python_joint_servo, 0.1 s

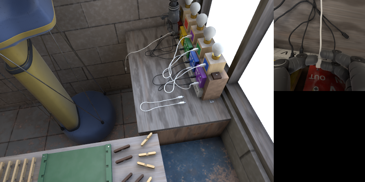R joints 82 24 -111 79 -64 -5 65, 838 -123 881, 3 -1 -100, 16 99 0, 4, tips 0 -15 158, 15 10 159, -15 13 160. Torso joints 907. Camera 297 -1047 1683, 14 57 -81, 93 -36 -10
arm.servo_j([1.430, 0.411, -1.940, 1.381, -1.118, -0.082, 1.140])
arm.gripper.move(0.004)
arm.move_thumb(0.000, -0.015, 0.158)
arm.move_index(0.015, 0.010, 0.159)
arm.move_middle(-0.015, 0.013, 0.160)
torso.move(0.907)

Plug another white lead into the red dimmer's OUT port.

arm.servo_j([1.430, 0.409, -1.940, 1.371, -1.117, -0.079, 1.135])
arm.gripper.move(0.000)
arm.move_thumb(0.000, 0.002, 0.147)
arm.move_index(0.015, -0.002, 0.152)
arm.move_middle(-0.015, -0.003, 0.151)
